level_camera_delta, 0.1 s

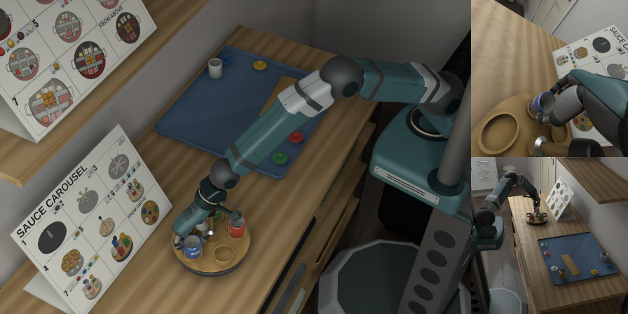R -110 1385 1003, 6 100 3, -93 7 -37, 28, tips 15 17 124, 15 74 125, 7 45 63. Base. Camera 1473, 0 73 69, 100 0 0

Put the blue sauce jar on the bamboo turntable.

R500499500500500500499t500499500i500501500m500500500 B500500500
